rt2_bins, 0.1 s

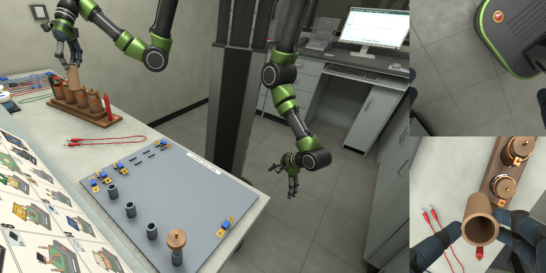R 327 -559 1092, 7 -9 -99, -96 -28 -4, 31, tips 0 -24 145, 12 24 147, -12 25 147. L 166 315 674, -11 -10 -99, -69 -71 15, 126, tips 0 75 145, 12 -74 147, -12 -74 147. Base. Camera 912 194 1337, -79 -26 -56, -35 93 6

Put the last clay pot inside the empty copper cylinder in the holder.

0 122 110 131 130 130 121 222 128 128 128 128 128 128 128 128 128 128 128 128 128 128 128 0 128 128 128 128 128 128 128 128 128 128 128 128
